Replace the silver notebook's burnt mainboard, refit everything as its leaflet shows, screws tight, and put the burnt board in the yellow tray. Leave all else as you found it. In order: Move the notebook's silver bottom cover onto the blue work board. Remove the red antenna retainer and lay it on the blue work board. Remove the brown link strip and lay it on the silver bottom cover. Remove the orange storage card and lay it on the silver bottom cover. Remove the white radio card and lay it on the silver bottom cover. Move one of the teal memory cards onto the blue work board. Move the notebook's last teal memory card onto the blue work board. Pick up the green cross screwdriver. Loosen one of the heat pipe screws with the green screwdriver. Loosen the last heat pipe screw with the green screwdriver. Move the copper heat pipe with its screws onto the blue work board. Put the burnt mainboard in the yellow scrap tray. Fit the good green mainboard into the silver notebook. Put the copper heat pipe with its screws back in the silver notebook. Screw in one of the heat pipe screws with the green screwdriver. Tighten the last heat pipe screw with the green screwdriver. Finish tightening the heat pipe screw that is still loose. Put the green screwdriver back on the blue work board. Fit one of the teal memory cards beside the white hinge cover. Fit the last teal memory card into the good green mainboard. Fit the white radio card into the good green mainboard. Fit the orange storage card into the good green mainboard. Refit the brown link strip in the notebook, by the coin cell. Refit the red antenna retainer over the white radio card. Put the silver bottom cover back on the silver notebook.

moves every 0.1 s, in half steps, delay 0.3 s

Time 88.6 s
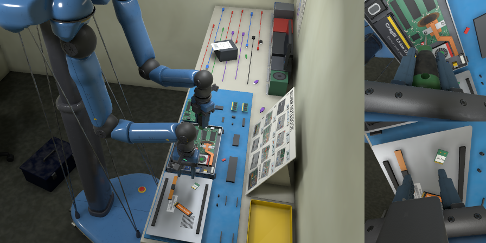C542 R501792490500600500598500480044e425745512 L518776548500600500557500418033e461739599

L501504498500406500500
L502504496500384500500
L502502496500382500500
L503502499500382500500
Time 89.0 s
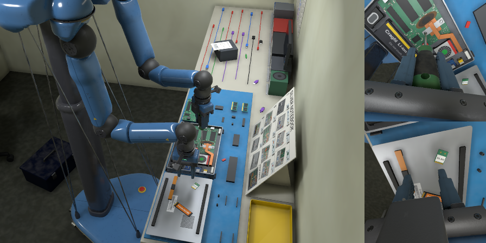C542 R501792490500600500598500480044e425745512 L518777548500600500561500421033e460740599

L503502499498380499500
L504502502498380499500
L504502502500380500500
L504502502500380500500
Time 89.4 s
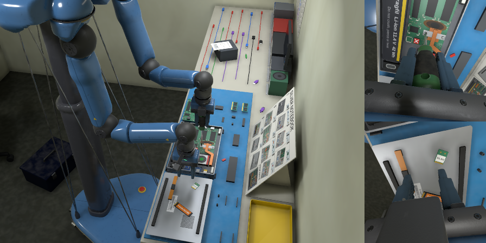C542 R501792490500600500598500480044e425745512 L519777548500600500600500498033e461739599

L502502501500380500500
L502502501500380500500
L501502503500382500500
L501502503500382500500
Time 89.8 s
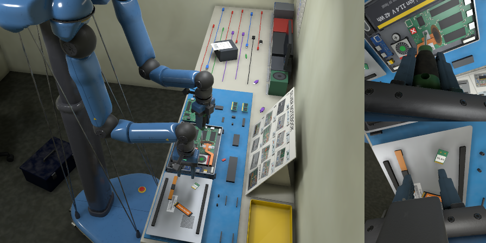C542 R501792490500600500598500480044e425745512 L519777548500600500564500577033e461739599

L501502503500380500500
L499502502500380500500
L498502504500382500500
L498502504500382500500
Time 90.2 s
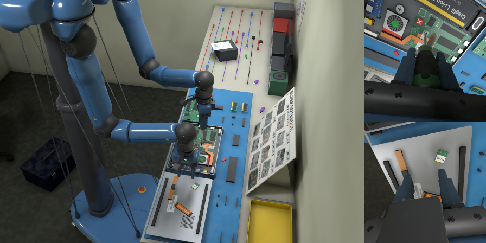C542 R501792490500600500598500480044e425745512 L520777548500600500479500598033e461739599

L497502503500380500500
L497502501500380500500
L497502501500380500500
L497502501500382500500
